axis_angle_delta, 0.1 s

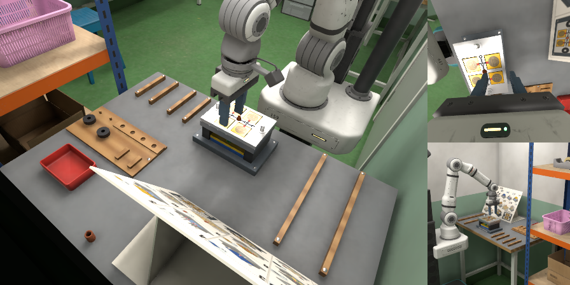R 433 -68 133, 0 1 -100, 100 -7 0, 48. Camera 850 153 545, -57 -36 -74, -58 81 6

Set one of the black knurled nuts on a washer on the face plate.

position: 2.6 -4.7 -0.5; rotation: -0.02 -0.02 1.00 16.5
